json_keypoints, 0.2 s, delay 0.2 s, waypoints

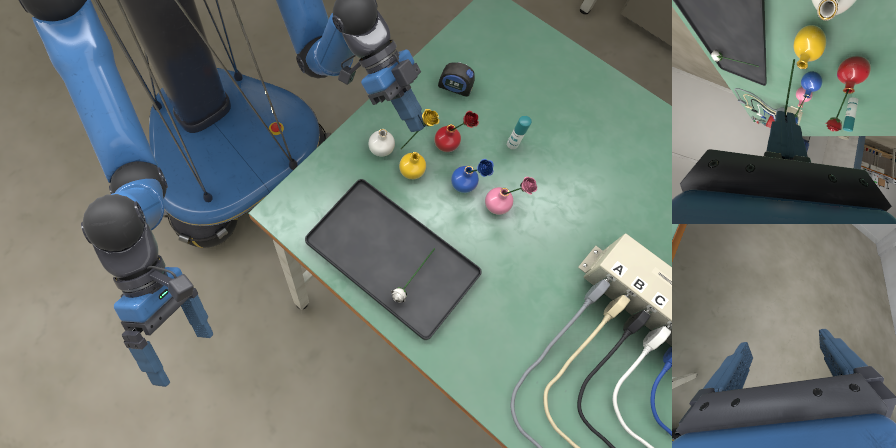R 713 -388 228, 68 -18 -71, 32 -79 52, 94. L 612 170 166, 78 4 -63, -21 96 -20, 1. Camera 966 -283 1099, -29 21 -93, 62 79 -1
{"right": {"points": [631.0, -365.6, 313.2, 694.6, -342.7, 198.9, 731.4, -432.8, 258.1]}, "left": {"points": [518.6, 165.6, 241.4, 609.7, 180.4, 163.9, 614.1, 159.8, 168.2]}}

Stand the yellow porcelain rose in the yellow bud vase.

{"right": {"points": [631.6, -365.4, 313.9, 694.7, -342.6, 199.3, 732.0, -432.5, 258.6]}, "left": {"points": [511.2, 176.6, 236.9, 604.2, 194.6, 162.5, 606.0, 174.7, 162.7]}}
